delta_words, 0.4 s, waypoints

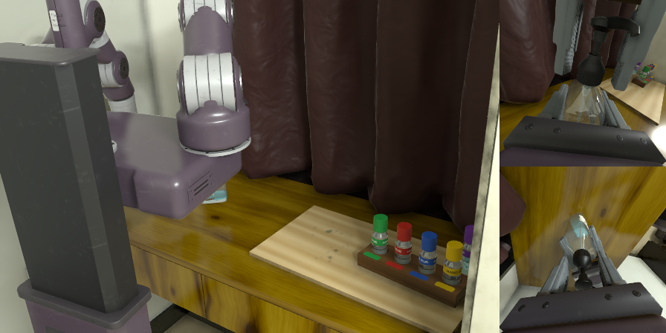R -158 573 1427, -21 98 1, -14 -2 -99, 52. L -137 633 1427, 99 15 6, 6 0 -100, 55. Base. Camera 770, -3 42 91, 100 6 0

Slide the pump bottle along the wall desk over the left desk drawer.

R left 1 up 1 away 1 tipaway 1 ccw 4 tipleft 5 L right 0 close 9 B500500500
